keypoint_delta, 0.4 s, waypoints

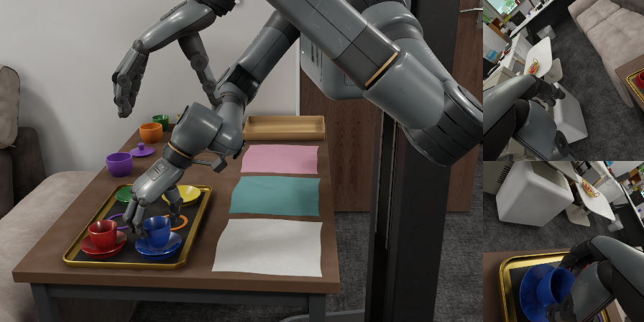R -191 520 940, -8 98 19, -83 4 -55, 48, tips 17 14 123, 26 79 124, 6 78 124, -14 42 56. L -103 196 702, 0 100 0, 100 0 9, 96, tips 17 13 122, 29 -106 123, 6 -107 125, -18 -107 121. Base. Camera 584, -2 38 92, 100 4 0

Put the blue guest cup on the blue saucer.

R501510500487501492512500509t501511499i499494499m500495499r500500500 B500500500
